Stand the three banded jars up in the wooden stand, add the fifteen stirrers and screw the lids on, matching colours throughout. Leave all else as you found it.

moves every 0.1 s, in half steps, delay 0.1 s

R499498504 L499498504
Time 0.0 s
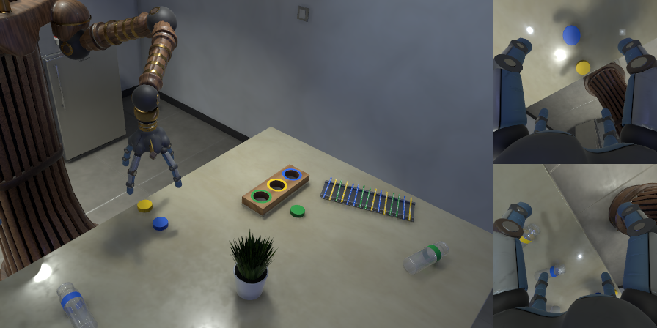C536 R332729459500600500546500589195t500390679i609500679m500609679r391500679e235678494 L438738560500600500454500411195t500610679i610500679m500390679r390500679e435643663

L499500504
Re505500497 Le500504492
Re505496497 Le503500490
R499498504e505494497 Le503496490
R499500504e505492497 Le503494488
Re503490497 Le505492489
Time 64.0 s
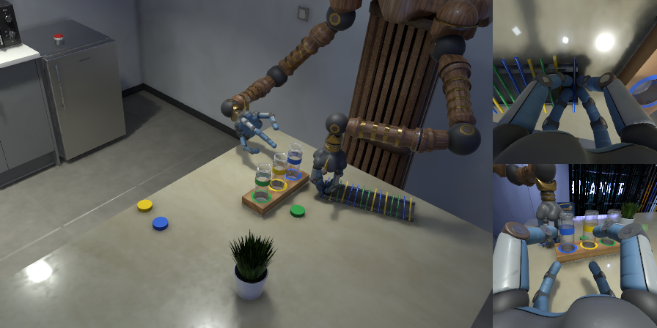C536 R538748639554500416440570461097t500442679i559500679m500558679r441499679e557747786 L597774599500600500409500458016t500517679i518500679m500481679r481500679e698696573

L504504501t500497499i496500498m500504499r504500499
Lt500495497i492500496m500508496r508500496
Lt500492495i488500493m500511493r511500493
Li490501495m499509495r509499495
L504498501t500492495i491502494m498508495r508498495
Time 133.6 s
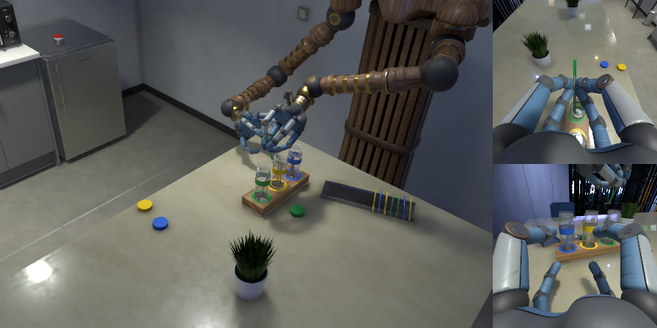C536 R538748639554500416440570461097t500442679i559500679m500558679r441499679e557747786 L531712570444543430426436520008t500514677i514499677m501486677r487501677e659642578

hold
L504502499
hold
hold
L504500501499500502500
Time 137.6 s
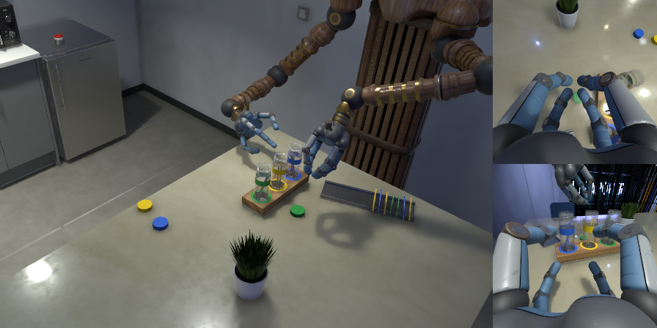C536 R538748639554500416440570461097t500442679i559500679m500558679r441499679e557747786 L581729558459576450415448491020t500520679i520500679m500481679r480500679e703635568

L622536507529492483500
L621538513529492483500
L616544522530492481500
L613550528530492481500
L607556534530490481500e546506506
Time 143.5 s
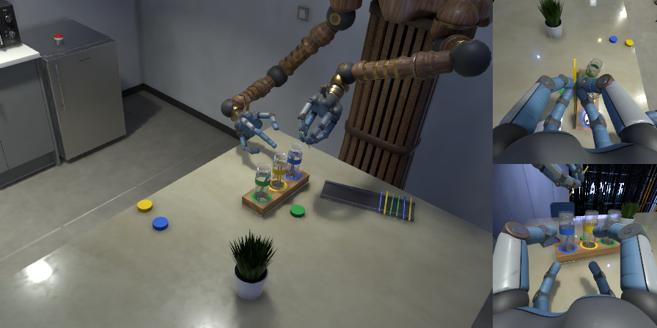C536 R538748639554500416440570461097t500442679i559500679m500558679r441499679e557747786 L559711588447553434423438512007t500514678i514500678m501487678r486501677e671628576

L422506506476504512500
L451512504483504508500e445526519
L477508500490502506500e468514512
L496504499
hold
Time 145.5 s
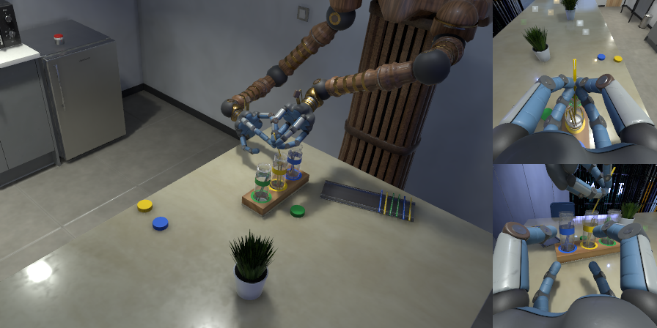C536 R538748639554500416440570461097t500442679i559500679m500558679r441499679e557747786 L545721587442541429426436523008t500514678i514500678m500487678r486501677e656639580

L515536514t500498499i497502499m499502499r502499499
L512524509t500501500i501500500m501500500r500500499
L507510504t500501500i501501500m500499500r499500500
Lt500502499i502501499m500498499r498500499
Lt500502499i502501499m499498499r497499500
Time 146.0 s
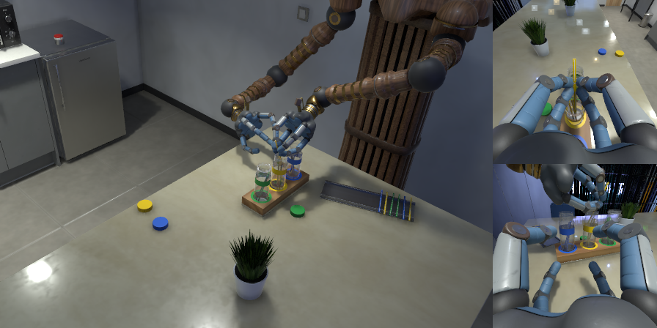C536 R538748639554500416440570461097t500442679i559500679m500558679r441499679e557747786 L547727589442541429427436523011t500516678i516499678m502485678r485502677e655644580

Lt500505500i506501500m499494500r495499500
Lt500506501i507501501m499493501r494499501
Lt500504501i505500501r496499501
Lr497499502
hold
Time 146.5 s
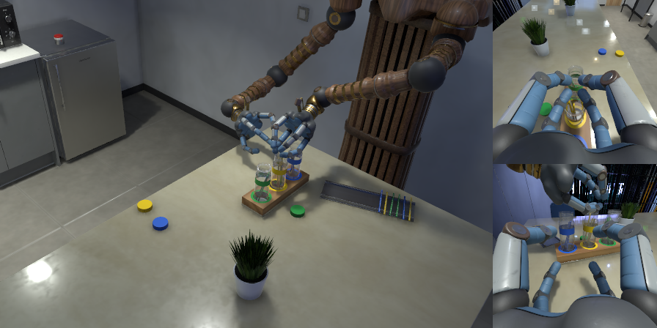C536 R538748639554500416440570461097t500442679i559500679m500558679r441499679e557747786 L547727589442541429427436523025t500523678i522500678m500478678r478500678e655644580

hold
hold
hold
L504498501
hold
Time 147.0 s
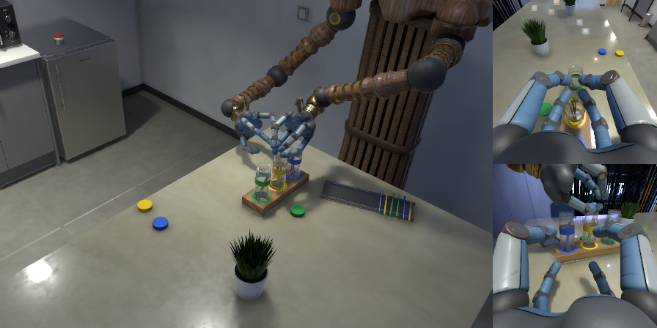C536 R538748639554500416440570461097t500442679i559500679m500558679r441499679e557747786 L547727589442541429427436523025t500523678i522500678m500478679r477500679e655644580

Lt500502500i502500500m500497500r498500499
hold
Lr498500500
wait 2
L510490503
L521482506502500499500t500498500i498500500m500502500r503500500
L544478505509498496500t500496500i496500500m500504500r505500500
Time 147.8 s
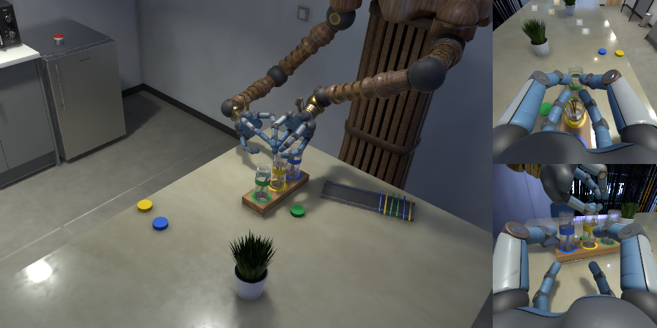C536 R538748639554500416440570461097t500442679i559500679m500558679r441499679e557747786 L548726590442541429426436523030t500525678i524500678m500475679r475500679e656642580

L570480502517496492500r504500500
L599488493526494488500t500498499i496500498m500504498r504500498
L619498488533494486500t500499500i499500500m500502500r501500500
L630512485537492485500t500498500i497500499m500503499r504500499e627464467
L635522482540490484500t500495498i493500497m500507497r508500497
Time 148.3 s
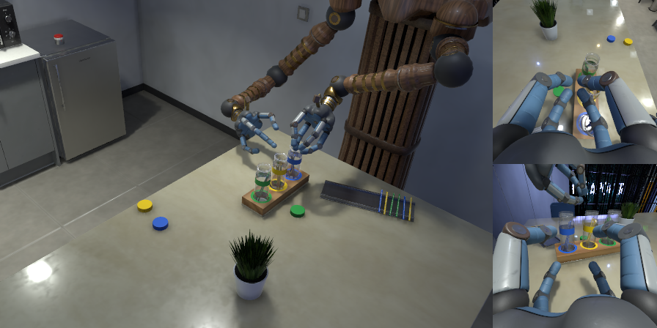C536 R538748639554500416440570461097t500442679i559500679m500558679r441499679e557747786 L572724589450561438420440507021t500521678i520500678m500480678r480500678e681633572

L633530483538490481500t500500501i501500501m500500501r499500501
L631534483539490479500
L627540482539488479500r495500502
L626548484537488479500t500501500
L624556483537486479500
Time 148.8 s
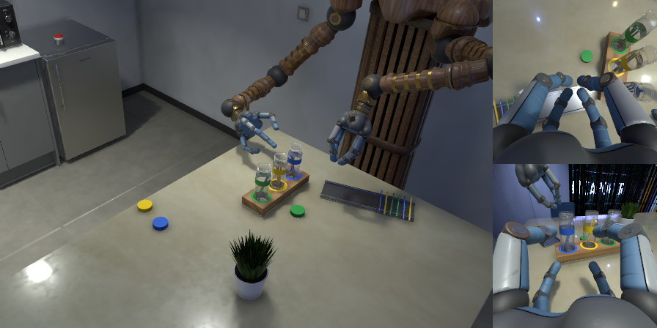C536 R538748639554500416440570461097t500442679i559500679m500558679r441499679e557747786 L611736585470588462411460478020t500520679i520500679m500480679r480500679e716628570

L618562484537486477500
L610572483535486476500
L601582485533486476500
L584582489530488479500
L567576491525490482500
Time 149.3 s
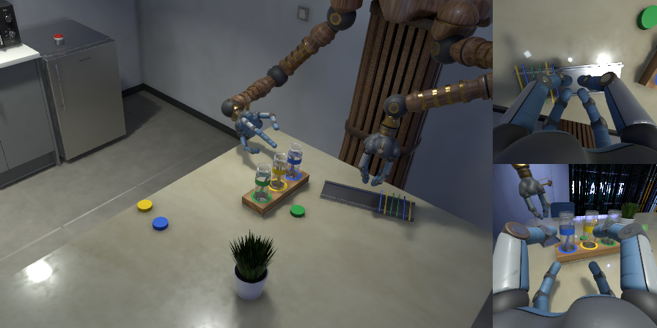C536 R538748639554500416440570461097t500442679i559500679m500558679r441499679e557747786 L638754582491599487410486460020t500520679i520500679m500480679r480500679e733634571

L545558495518492486500
L525536498511494490500e491522494
L512516501
L504502501501500498500
hold
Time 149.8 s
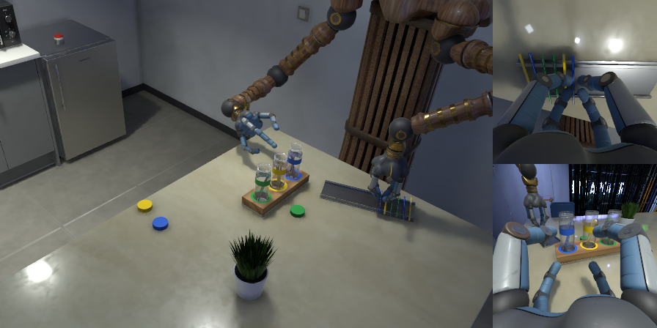C536 R538748639554500416440570461097t500442679i559500679m500558679r441499679e557747786 L647766581500600500411500454020t500520679i520500679m500480679r480500679e734639570

hold
hold
hold
L499500502
L499498504
hold
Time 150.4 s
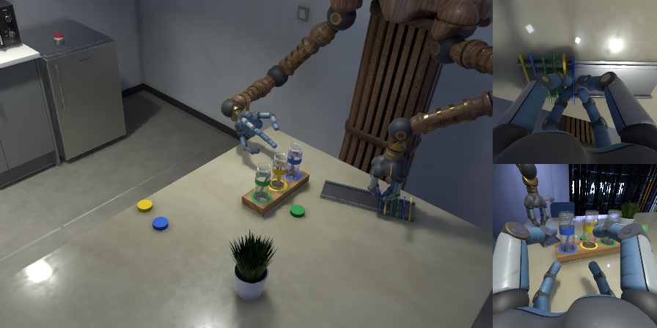C536 R538748639554500416440570461097t500442679i559500679m500558679r441499679e557747786 L646766581500600500411500454020t500520679i520500679m500480679r480500679e734639570

hold
hold
L501514502500498500500
L503528503
L501532502
L499528504
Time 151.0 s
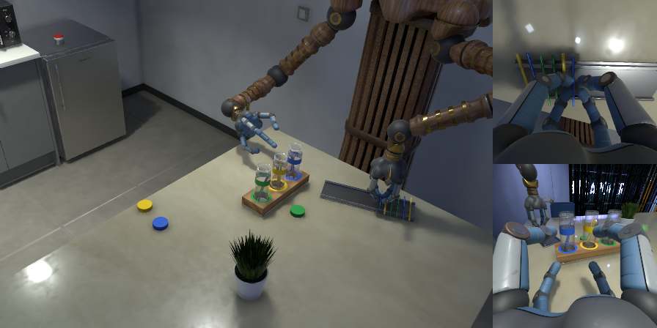C536 R538748639554500416440570461097t500442679i559500679m500558679r441499679e557747786 L646770581500600500412500453020t500520679i520500679m500480679r480500679e733643569

L490516508500500500500
L483504510
L490502506
L502508501t500497500i497500500m500503500r503500500
L506510500t500495500i495500500m500505500r505500500
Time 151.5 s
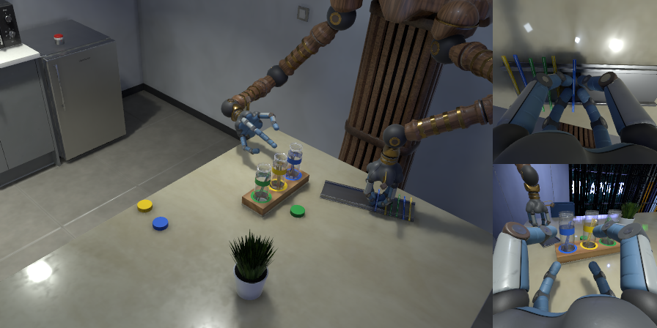C536 R538748639554500416440570461097t500442679i559500679m500558679r441499679e557747786 L644774582500600500412500453020t500520679i520500679m500481679r480500679e730646568

L504508501t500495500i495500500r505500500
Lt500498499i496500498m499505498r504500498
Lt500495497i491500495m499510495r509499495
Lt500492495i487500493m500512493r513499493
Li489501494
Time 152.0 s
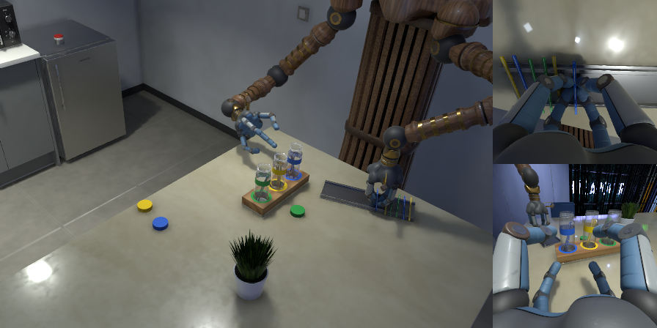C536 R538748639554500416440570461097t500442679i559500679m500558679r441499679e557747786 L644775582500600500411500453008t500515678i514499677m501487678r486501677e730647568

L504500501
L504492501i490503495m499510495
L501478498498500501500e498482501
L492452492495502505500e503462505
L484428483489504510500e512448509
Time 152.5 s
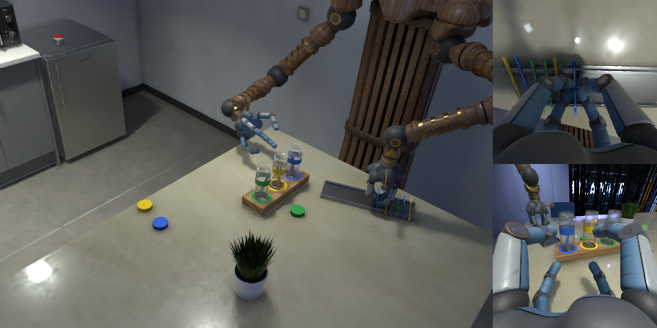C536 R538748639554500416440570461097t500442679i559500679m500558679r441499679e557747786 L644772581499600499411499454007t500514677i514499678m501487678r487502677e731643569

L472408474482508514500e513438514
L459394468475510516500i490504494r508497495e509434515
L441392472472510520500e496438514
L427394479472510520500
L414402490470512519500e475476502
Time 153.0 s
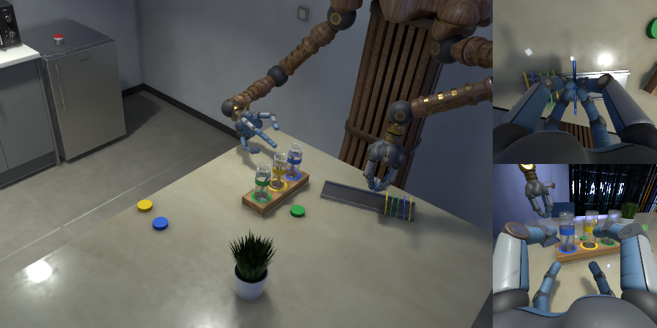C536 R538748639554500416440570461097t500442679i559500679m500558679r441499679e557747786 L629742572482596477410475465007t500514677i514499677m501487678r487502677e732625573

L403410499468512519500e468512489
L394420509468512520500
L390428518468510520500t500493496i490505494m498509494r508496496
L385436528466510518500
L383442537466510518500
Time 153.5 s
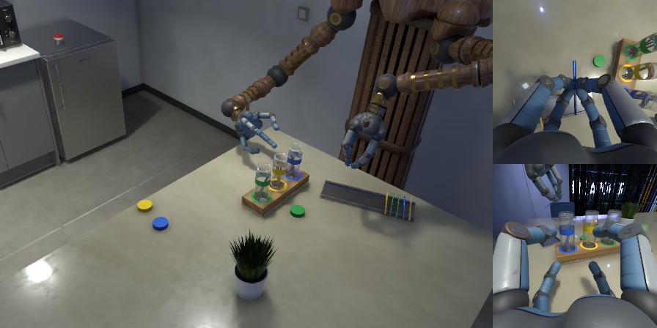C536 R538748639554500416440570461097t500442679i559500679m500558679r441499679e557747786 L600721574463581454414452485007t500514677i514499677m501487677r487502677e715625571

L383452550466510518500
L385462559466508518500
L394474571465508516500
L405484585465508516500i490506494m498509495
L427496590467506514500
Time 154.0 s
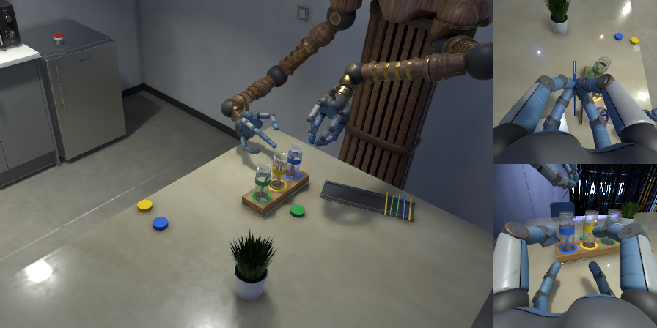C536 R538748639554500416440570461097t500442679i559500679m500558679r441499679e557747786 L571711588450559437421440507007t500514677i514499677m501487677r487502677e678629574

L450506586472504513500
L474508566481504509500
L493508544488502507500
L503506519
hold
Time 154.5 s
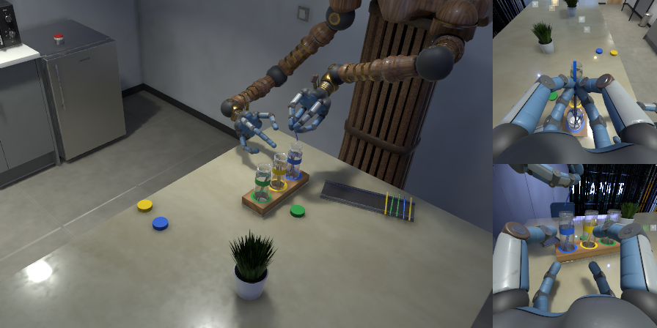C536 R538748639554500416440570461097t500442679i559500679m500558679r441499679e557747786 L560712606443541429427435522007t500514677i514500677m501487677r487502677e656635581

hold
Lt500492496i490507494m497508496r508495496
hold
hold
hold
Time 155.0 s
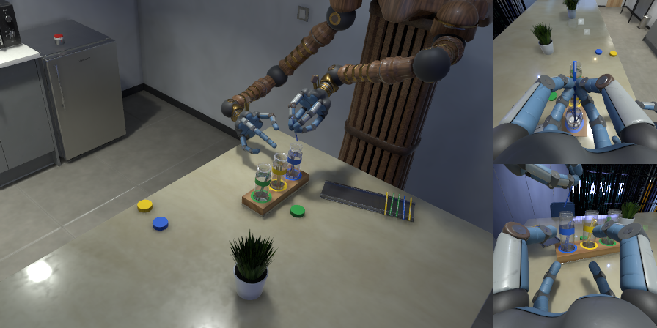C536 R538748639554500416440570461097t500442679i559500679m500558679r441499679e557747786 L560712606443541429427435522008t500514678i514500677m501487677r487501677e656635581

L506498500
hold
hold
hold
L499506496498500499500
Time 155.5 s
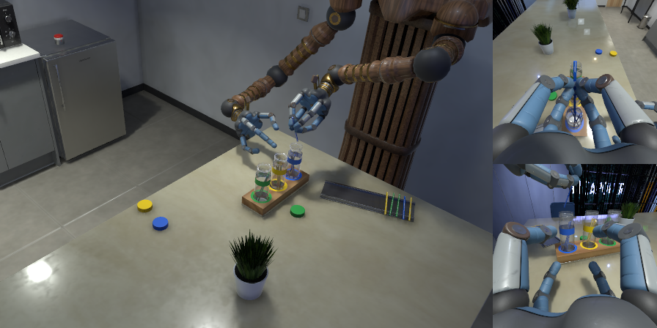C536 R538748639554500416440570461097t500442679i559500679m500558679r441499679e557747786 L561712606443541429427435521008t500514678i514500677m501487677r487501677e656635581

L498514493
L499528496
L504540501
L512550509
L515548514t501494497i492504496m498507497r506497497
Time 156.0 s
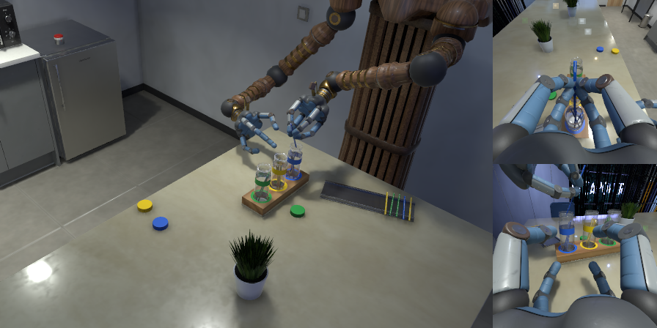C536 R538748639554500416440570461097t500442679i559500679m500558679r441499679e557747786 L561723606443541429427436522008t500514678i514500677m501487677r487501677e654642581

L515538514t500498499i497502499m499502499r502499499
L512524509t500501500i501500500m500499500r499500500
Lt500501500r499500500
Lt500502499i502501499m500498499r498499499
L502498501t500502500i502501500m500498500r497499500
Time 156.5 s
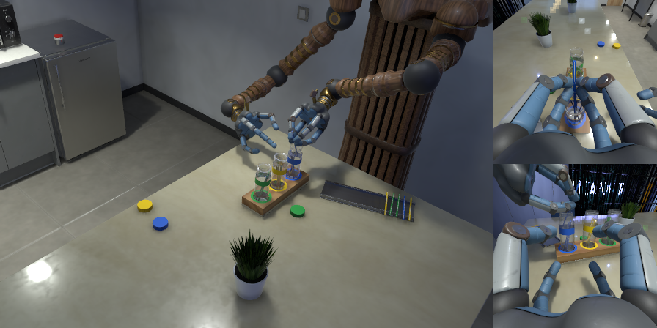C536 R538748639554500416440570461097t500442679i559500679m500558679r441499679e557747786 L562727607443541429427436522012t500517678i516499677m502485677r485502677e652646582

Lt500505500i505501500m499494500r494499500
Lt500506501i506501501m499494501r494499501
L504498501t500504501m499495501r495499501
Li503500501m499497501
hold
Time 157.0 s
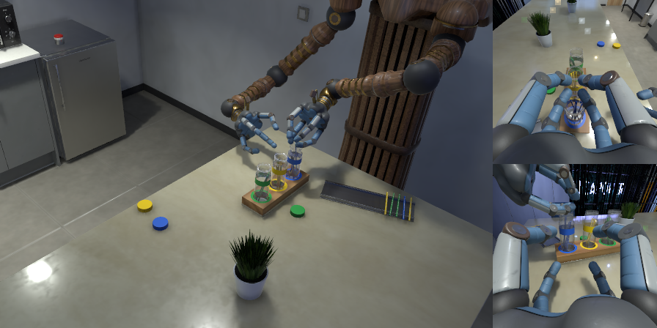C536 R538748639554500416440570461097t500442679i559500679m500558679r441499679e557747786 L562727607443541429427436522024t500522679i522500678m501479678r478500678e652646582

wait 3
Lt500502500i503500500m500497500r497500500
hold
Lt500502500
hold
hold
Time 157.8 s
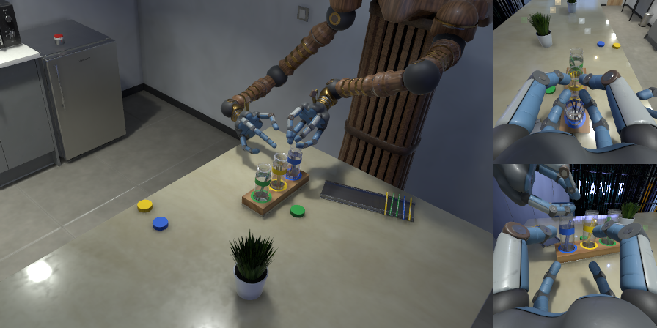C536 R538748639554500416440570461097t500442679i559500679m500558679r441499679e557747786 L562727607443541429427436522029t500525679i525500679m500475678r475500678e652646582

L508492500502502501500
L514486495504500499500t500497500i498500500m500502500r502500500
L526486478509498496500t500496500i496500500m500504500r504500500
L540492457517498492500t500496500i496500500e570468469
L558504430526496488500t500499499i498500499m500502499r501500499e609464456
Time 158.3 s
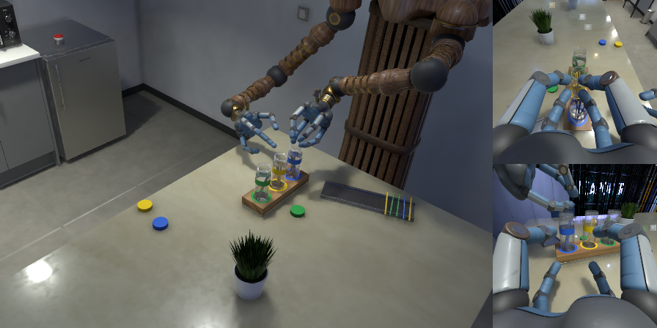C536 R538748639554499416440570461097t500442679i559500679m500558679r441499679e557747786 L567725603445548432424437517023t500521679i522500679m500478679r478500678e661642578

L573516410533494486500t500495498i494500497m500506497r506500497e638466454
L590528408537492485500t500499500i499500500m500501500r501500500
L601532415538492483500t500497499i496500499m500504499r504500499
L608538429538492481500t500495498i492500497m500507497r507500497
L611540438536490481500t500493497i490500495m500510495r510500495
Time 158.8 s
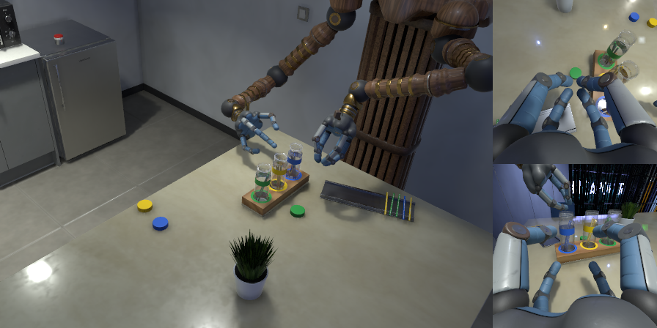C536 R538748639554500416440570461097t500442679i559500679m500558679r441499679e557747786 L595736579461578451414450489010t500515676i514500676m500485676r485500675e700633569

L617544450536490481500t500504501i504500502m500496502r497500502
L619548463536490481500t500506503r493500504
L620552476534488480500r493500504
L620556486535488478500
L616562500535488476500
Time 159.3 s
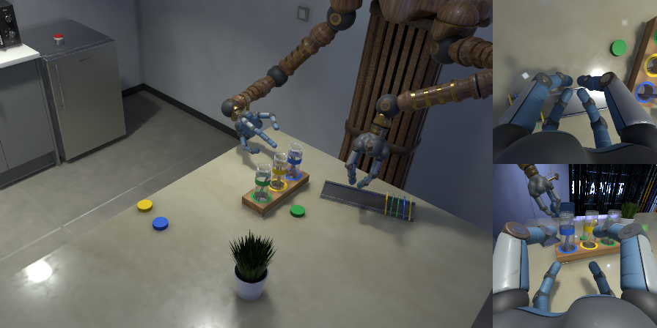C536 R538748639554500416440570461097t500442679i559500679m500558679r441499679e557747786 L628751572481595476409474467020t500520679i520500678m500480678r480500678e727629571

L612564513533488476500
L600562522529488477500
L584554526526490480500e517522498
L558540524519492484500e507518496
L537526518511496490500e501516496
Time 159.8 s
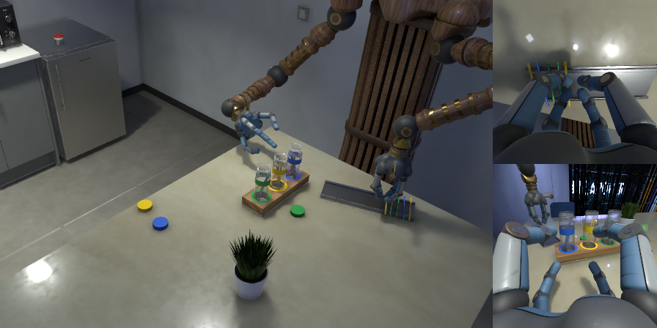C536 R538748639554500416440570461097t500442679i559500679m500558679r441499679e557747786 L649764577497600497411497455020t500520679i520500678m500480678r480500679e736633572

L518512511
L505502505501500496500
hold
hold
hold
